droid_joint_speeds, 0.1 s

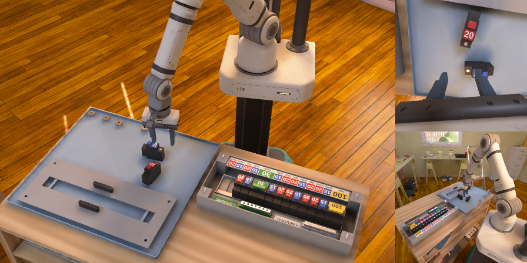R joints 33 36 113 1 31 -34, 471 -263 910, 0 1 -100, 0 -100 -1, 52. Torso joints 556. Base. Camera 1563 72 2003, -72 -14 -68, -18 98 -2

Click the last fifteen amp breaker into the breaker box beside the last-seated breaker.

[0.22, 0.08, -0.09, -0.13, -0.02, 0.11, 0.53, 0.000, 0.000, 0.000, 0.00]
